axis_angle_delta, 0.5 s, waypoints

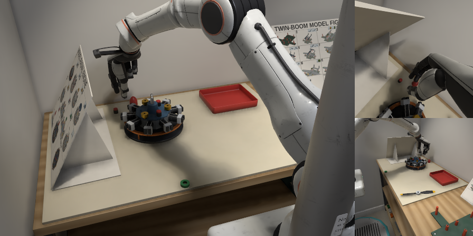R 828 266 110, 3 -1 -100, 99 16 3, 24, tips 21 44 176, 34 89 178, 9 89 178, -14 57 94, -30 55 84. Base. Camera -247 370 628, 82 -24 -52, -29 -96 -2

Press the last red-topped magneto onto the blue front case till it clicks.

position: 1.4 0.8 -2.7; rotation: 0.18 -0.06 0.98 5.9; gripper: 2.4; thumb: 0.0 0.0 0.0; index: 0.0 0.0 0.0; middle: 0.0 0.0 0.0; ring: 0.0 0.0 0.0; little: 0.0 0.0 0.0
base: 0.0 0.0 0.0
